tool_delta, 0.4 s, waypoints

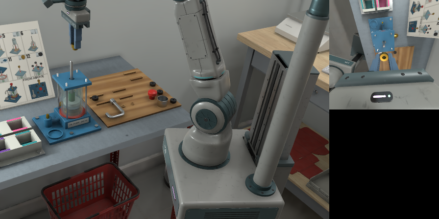R -225 586 1234, 0 100 1, -57 -1 82, 23. Base. Camera 1750, 6 55 83, 99 -12 0

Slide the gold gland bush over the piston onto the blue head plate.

R512501517500500500497 B500500500
